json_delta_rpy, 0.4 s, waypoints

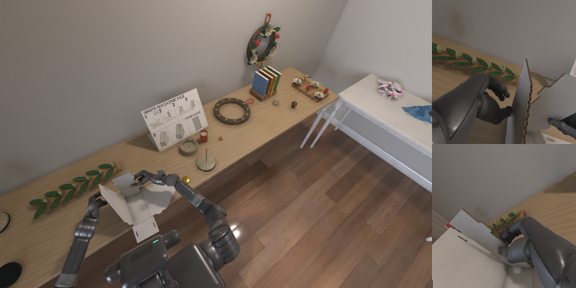R 601 -49 914, 6 98 -19, 100 -6 0, 0, tips 15 40 124, 24 52 125, 7 52 125, -10 43 56, -22 42 51. L 608 80 915, 32 -78 -53, -92 -38 0, 18, tips 15 -31 124, 24 -63 125, 6 -63 125, -10 -41 66, -22 -39 60. Base. Camera -79 -68 1961, 48 -40 -78, -59 -80 4

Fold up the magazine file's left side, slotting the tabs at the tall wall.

{"right": {"position": {"x": -0.4, "y": -0.5, "z": -6.3}, "rotation": {"roll": -0.4, "pitch": 0.3, "yaw": 0.1}, "thumb": {"thumb_x": -1.5, "thumb_y": 24.1, "thumb_z": -11.1}, "index": {"index_x": -2.4, "index_y": -9.3, "index_z": -4.3}, "middle": {"middle_x": -2.3, "middle_y": -17.5, "middle_z": -10.6}, "ring": {"ring_x": -0.4, "ring_y": -0.5, "ring_z": -0.2}, "little": {"little_x": 0.7, "little_y": -0.8, "little_z": 0.7}}, "left": {"position": {"x": 4.4, "y": -8.2, "z": 4.1}, "rotation": {"roll": 0.0, "pitch": 0.1, "yaw": -2.0}, "grip": 0.19, "thumb": {"thumb_x": 1.4, "thumb_y": 0.8, "thumb_z": 0.2}, "index": {"index_x": 0.0, "index_y": -0.1, "index_z": 0.0}, "middle": {"middle_x": -0.6, "middle_y": 0.1, "middle_z": -0.7}, "ring": {"ring_x": 0.0, "ring_y": -0.1, "ring_z": -0.7}, "little": {"little_x": 0.2, "little_y": 0.1, "little_z": 0.0}}, "base": {"forward": 0.1, "left": -0.2, "turn_left": 0.0}}
